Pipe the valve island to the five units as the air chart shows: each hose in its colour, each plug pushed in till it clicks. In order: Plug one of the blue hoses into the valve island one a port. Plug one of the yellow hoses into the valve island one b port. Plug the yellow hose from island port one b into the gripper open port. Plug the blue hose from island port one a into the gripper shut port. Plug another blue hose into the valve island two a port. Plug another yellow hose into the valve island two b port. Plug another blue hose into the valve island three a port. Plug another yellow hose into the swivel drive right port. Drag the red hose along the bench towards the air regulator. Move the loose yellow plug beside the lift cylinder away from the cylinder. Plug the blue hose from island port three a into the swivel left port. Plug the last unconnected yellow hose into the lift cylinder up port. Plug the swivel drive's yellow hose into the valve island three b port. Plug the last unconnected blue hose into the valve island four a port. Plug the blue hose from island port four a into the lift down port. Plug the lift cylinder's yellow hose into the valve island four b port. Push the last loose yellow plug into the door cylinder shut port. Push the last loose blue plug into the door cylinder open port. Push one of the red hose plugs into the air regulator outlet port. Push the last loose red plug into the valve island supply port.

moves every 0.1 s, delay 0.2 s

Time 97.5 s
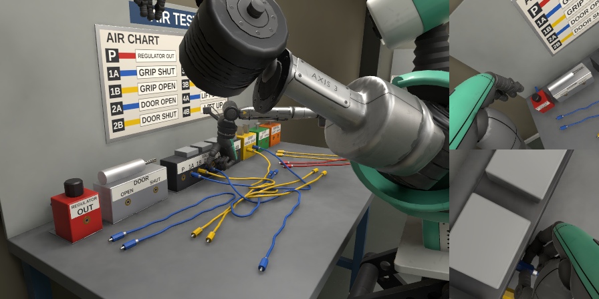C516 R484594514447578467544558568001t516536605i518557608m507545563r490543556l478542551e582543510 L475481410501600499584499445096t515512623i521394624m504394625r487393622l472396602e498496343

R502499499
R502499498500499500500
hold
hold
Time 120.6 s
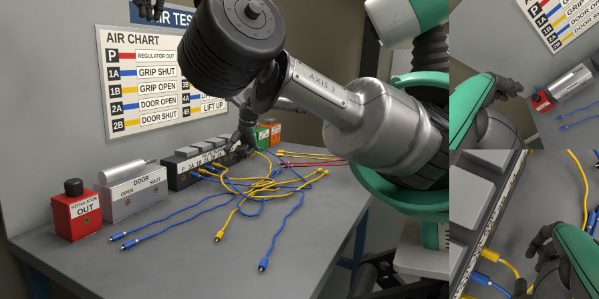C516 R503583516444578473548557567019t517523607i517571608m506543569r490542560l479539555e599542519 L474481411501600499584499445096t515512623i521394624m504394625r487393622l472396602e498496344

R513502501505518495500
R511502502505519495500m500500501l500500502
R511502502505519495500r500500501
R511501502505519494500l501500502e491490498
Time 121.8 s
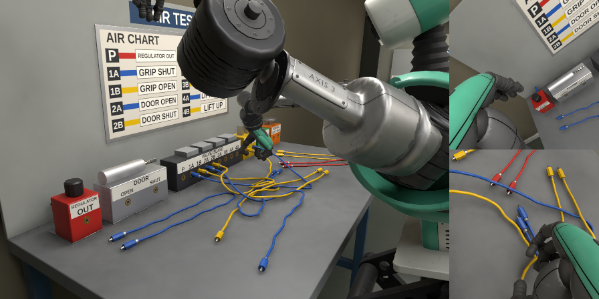C516 R520584519463590526593532520020t517522607i517572608m506543574r490540566l479539559e593530518 L474481411501600499584499445096t515512623i521394624m504394625r487393622l472396602e498496344

R510501504501518493500e486484492
R510502504500518493500e487486492
R510502504500518493500e488488492
R510502504500518492500e488489491
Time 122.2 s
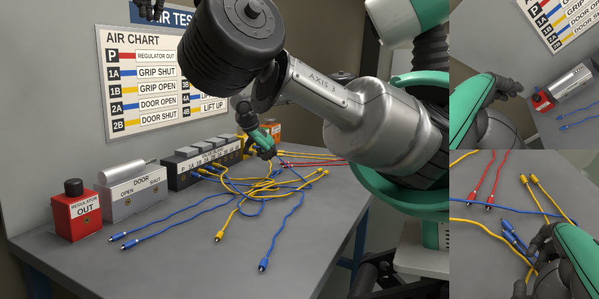C516 R525584521483592536598521493020t517522607i517572608m506543574r490540566l479539559e588524515 L474481411501600499584499445096t515512623i521394624m504394625r487393622l472396602e498496344

R510501505499519492500e489491491
R510501505498519493500e489491491
R511502506498518493500e490497493
R513504507498517494500e494502497
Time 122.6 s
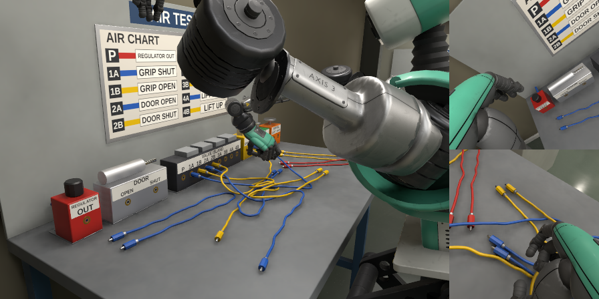C516 R529585523501593538595512470020t517522607i517572608m506543574r490540566l479539559e583519511 L474481411501600499584499445096t515512623i521394624m504394625r487393622l472396602e498496343

R520510509498515494500e504508504
R526514511498512496500
R526515511499507498500
R520512508
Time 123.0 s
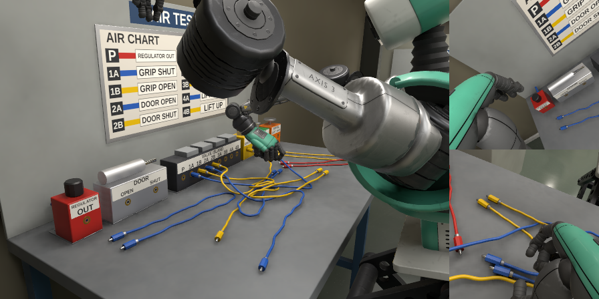C516 R537588526520593533584501446020t517522607i517572608m506543574r490540566l479539559e581519510 L474481411501600499584499445096t515512623i521394624m504394625r487393622l472396602e498496344

R511507504
R504502501
hold
hold
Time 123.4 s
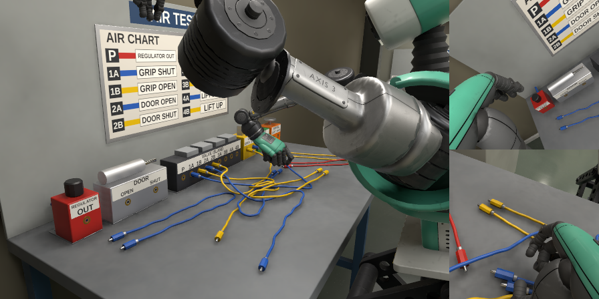C516 R545592529521593531582500443020t517522607i517572608m506543574r490540566l479539559e587521514 L474481411501600499584499445096t515512623i521394624m504394625r487393622l472396602e498496344

R501500494t500497500i500503500
R503501487t499492502i499508502
R504501483t498487509i498513510
R504501483t499486515i499513517
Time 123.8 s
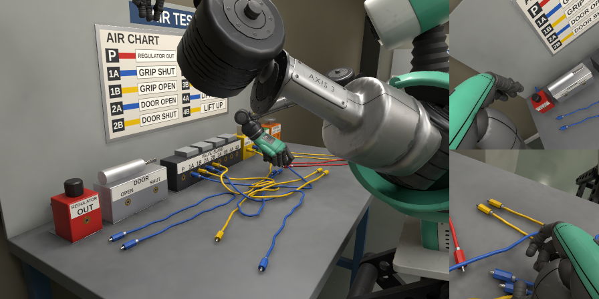C516 R545592527521593531582500443023t517521607i517573608m506543574r490540566l479539559e588521514 L474481411501600499584499445096t515512623i521394624m504394625r487393622l472396602e498496344

R503501483t501488514i499512513
R503502483t501494508i500506506
R503506486499500500500t501497503
R503510490i500500501
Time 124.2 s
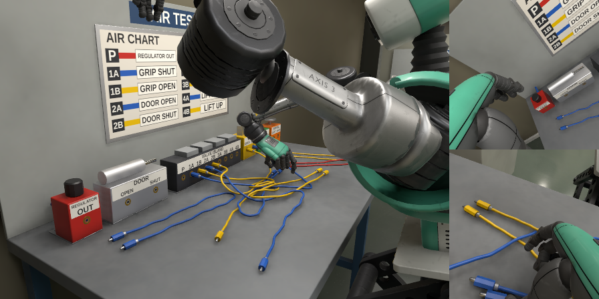C516 R546593520521592532582501443048t516504623i515591624m506543574r490540566l479539559e589520515 L474481411501600499584499445096t515512623i521394624m504394625r487393622l472396602e498496344

R502513494
R500512498t498499500
R497508503
R494503507t498500500
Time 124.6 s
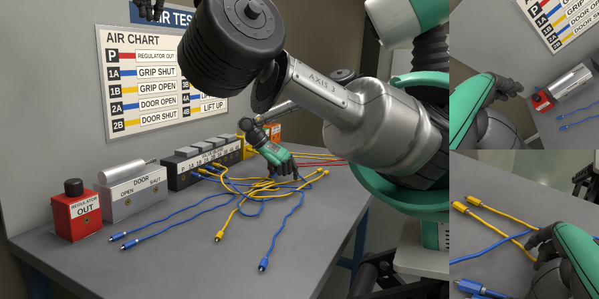C516 R547597517521593531582500443050t517502624i515592626m506543574r490540566l479539559e589522515 L474481411501600499584499445096t515512623i521394624m504394625r487393622l472396602e498496344

R491503511
R488503513t498498500i500498500
R487503513
R487503513t498496500i500497500
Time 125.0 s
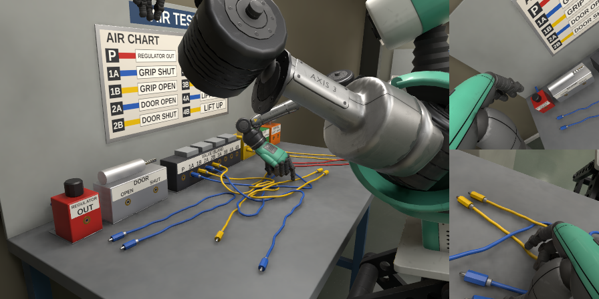C516 R544598519521593531582500443049t516505624i515593625m506543574r490540566l479539559e587523514 L474481410501600500584499445096t515512623i521394624m504394625r487393622l472396602e498496344

R488503512t497495500
R490503511t497494499
R494503507t497494499
R497503504t497494499i500498500
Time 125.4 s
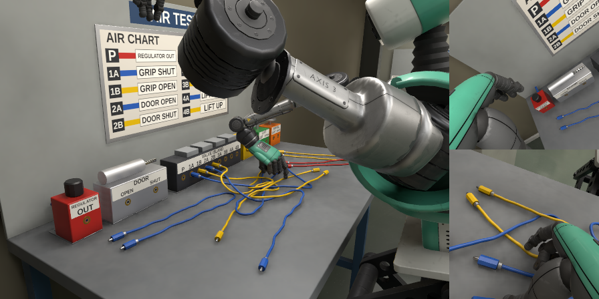C516 R539598524521593531582500443048t516505625i515591625m506543574r490540566l479539559e582525512 L474481410501600499584499445096t515512623i521394624m504394625r487393622l472396602e498496344

hold
hold
hold
hold
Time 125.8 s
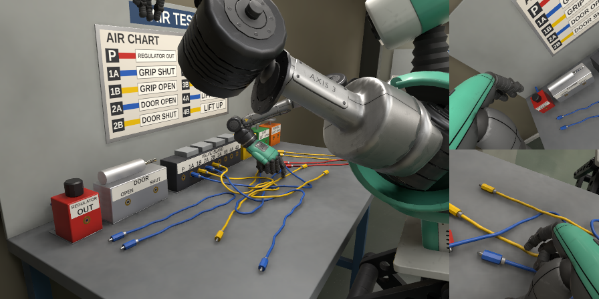C516 R538598525521593531582500443050t515502624i515591625m506543574r490540566l479539559e581526510 L474481410501600499584499445096t515512623i521394624m504394625r487393622l472396602e498496344

R504503506t498497500i500497500
R509503511t500503496i500492490
R513503515499501500500t501510489i501488483
R514503517t502514483i501490484
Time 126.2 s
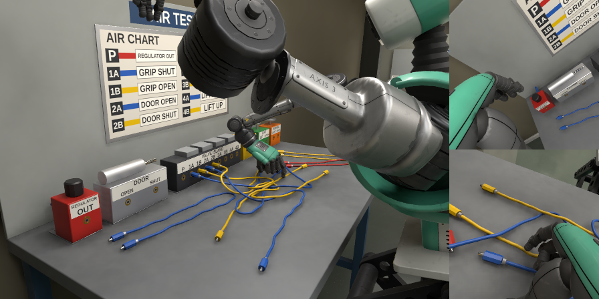C516 R539598526521593531582501443050t514501624i515589625m506543574r490540566l479539559e581526511 L474481410501600500584499445096t515512623i521394624m504394625r487393622l472396602e498496344

R513502516t501512486i501491492
R511501513t501511492i501490498
R507504507t502511498i501495500
R503508502t501505500i501495500
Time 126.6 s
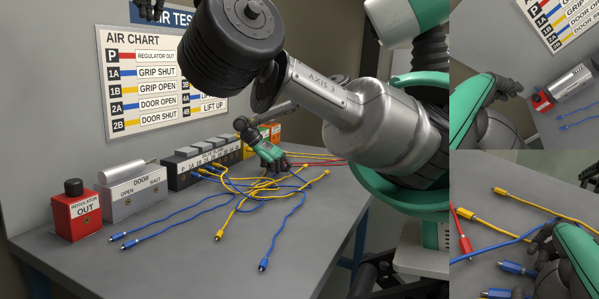C516 R544599532521593530581500442028t516516608i516574608m506543574r490540566l479539559e585526513 L474481411501600499584499445096t515512623i521394624m504394625r487393622l472396602e497496344

R500510500t500501500i500497500
R500509500t499499500i500497500
R501509501t498500501
Rt498503501
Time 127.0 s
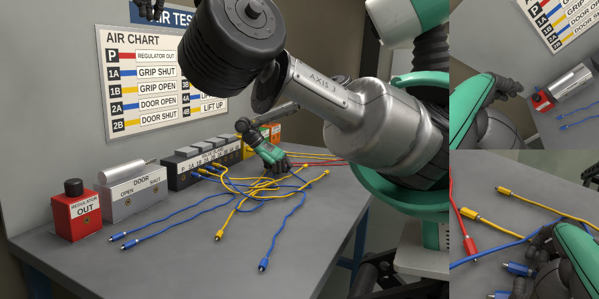C516 R545601533521593531581501442017t519524605i517568608m506543574r490540566l479539559e586527514 L474481410501600500584499445096t515512623i521394624m504394625r487393622l472396602e498496344

Rt497501501i500498499
Rt498506500i502492497m500500498r500500498l500500499
R501506501t498511497i502486494m500500497r500500497l500500497
R501499501t499512497i502488495m500500497
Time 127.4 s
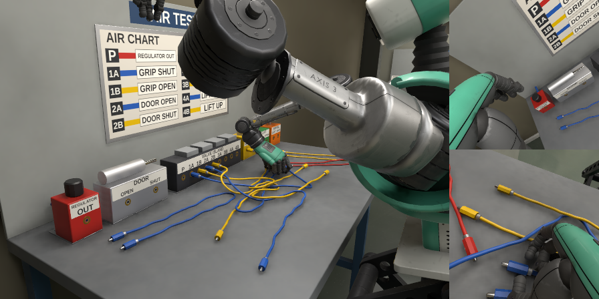C516 R545601533520593531581502442014t520526605i517566607m506543574r490540566l479539559e587527514 L474481410501600500584499445096t515512623i521394624m504394625r487393622l472396602e498496344

R501490499t497499502i499507503m500500502r500500502l500500502e499493499
R499480495m500500502r500500502l500500502
R495476489m500500502r500500502
R494480487t500497501m500500501r500500501l500500501
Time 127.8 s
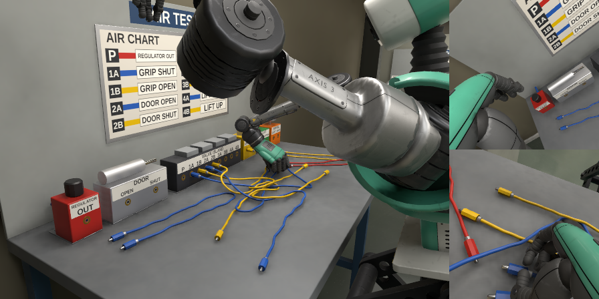C516 R545599533521593530581501442004t518532604i519560606m506543573r490540565l479539558e587526514 L474481411501600499584499445096t515512623i521394624m504394625r487393622l472396602e497497344

R494487488500499499500
R496494494
hold
R500500500
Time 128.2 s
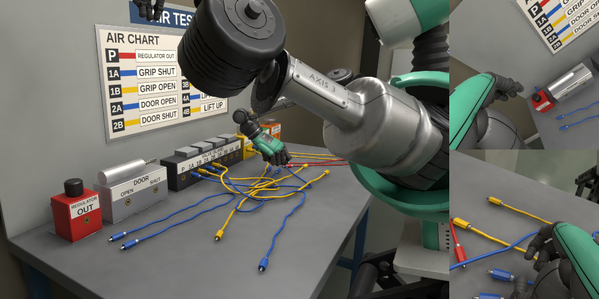C516 R543592528521593530582500443012t517527606i518566608m506543574r490540566l478539560e586522514 L474481410501600499584499445096t515512623i521394624m504394625r487393622l472396602e498496344

hold
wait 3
R501500499
hold
hold
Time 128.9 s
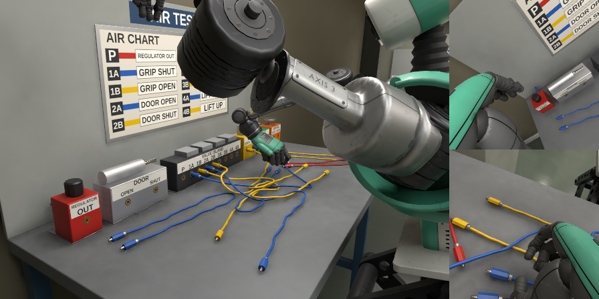C516 R543592528521593530582500443013t517527606i518566608m506543574r490540566l478539560e586521513 L474481411501600499584499445096t515512623i521394624m504394625r487393622l472396602e498496344

R500500500
hold
R501502501500497500500t499496500i499504500
R502505504500491500500
R504509507500486500500
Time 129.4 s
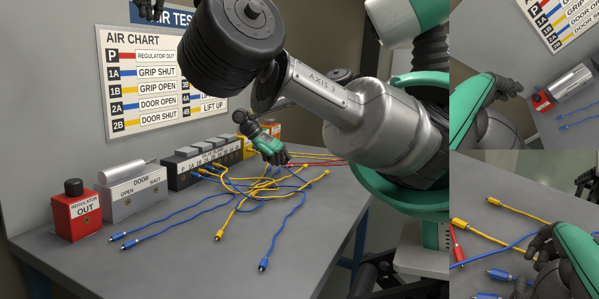C516 R543592528521593530582500443013t517527606i518566608m506543574r490540566l478539560e586521513 L474481411501600499584499445096t515512623i521394624m504394625r487393622l472396602e498496344

R504511508501483500500t500499500
R504513508501482500500
R504515508500482500500
R503516506500487500500
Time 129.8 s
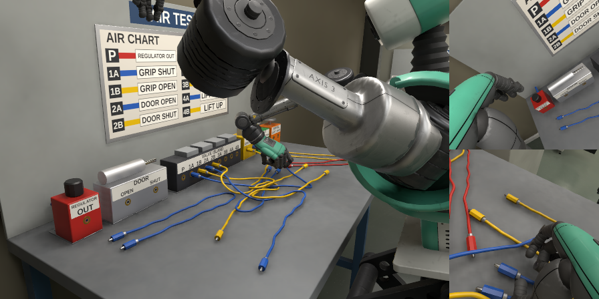C516 R544595531516593534591500458018t516524606i517570608m506543574r490540566l478539560e587521514 L474481411501600499584499445096t515512623i521394624m504394625r487393622l472396602e498496344

R502516503
R501512501
R500506500
R500503500500500500500
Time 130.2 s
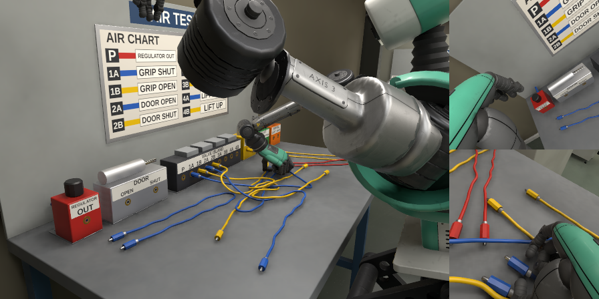C516 R545602533510593536597500475018t517524606i517570608m506543574r490540566l478539560e588523515 L474481411501600499584499445096t515512623i521394624m504394625r487393622l472396602e498496344

hold
hold
Rt500504501i501495500
R501501500501500500500
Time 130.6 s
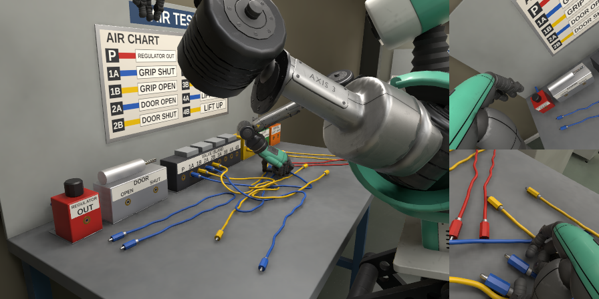C516 R545603533509593537597500475018t517524606i517570608m506543574r490540566l478539560e588523515 L474481411501600499584499445096t515512623i521394624m504394625r487393622l472396602e498496344

Ri501495500
R501501501501500499500t499503500i500495500
Rt499503500i500495500
Rt499503500i500495500
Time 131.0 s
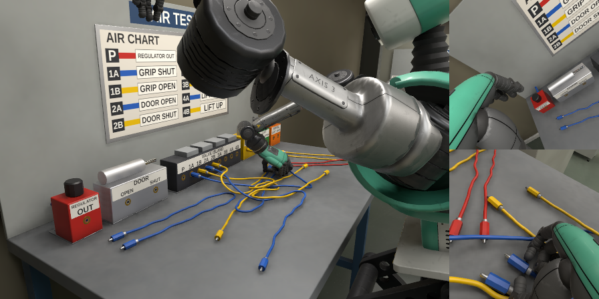C516 R544603533508592538597501476014t518526607i518565608m506543574r490540566l478539560e588523515 L474481410501600499584499445096t515512623i521394624m504394625r487393622l472396602e498496344

R501501500500501499500t500504500i501495500
Rt500504500i501495500
R501501500501500499500t500505500i501495500
Ri500495500
